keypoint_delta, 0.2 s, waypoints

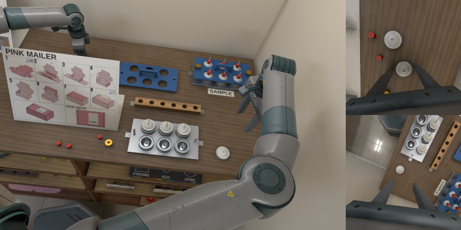R 340 722 465, 0 100 0, -20 0 98, 67. L -323 927 875, 0 100 0, -20 0 98, 82. Base. Camera 950, 10 84 54, 99 -12 0

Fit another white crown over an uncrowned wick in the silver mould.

R500500500500500500500500500 L500505500500499500500499500 B500500500
